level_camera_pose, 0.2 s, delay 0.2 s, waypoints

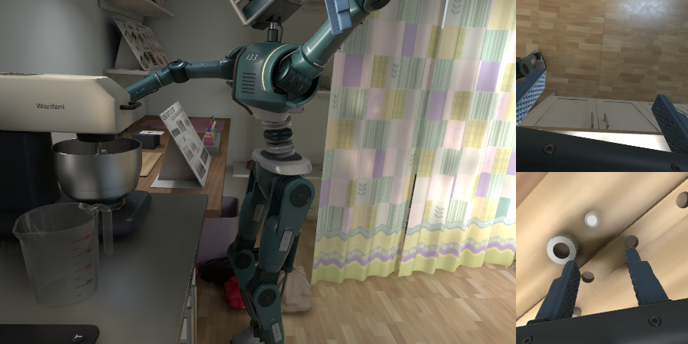R -612 412 1584, -12 99 6, 41 0 91, 47. L 148 -62 728, 32 95 -3, -8 0 -100, 110. Base. Camera 1321, 1 30 96, 100 -5 0
R347603646488599506541500591047 L537484432532595497492500400110 B500500500

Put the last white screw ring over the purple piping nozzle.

R341605640485599504526500597047 L537485432531595497492500400110
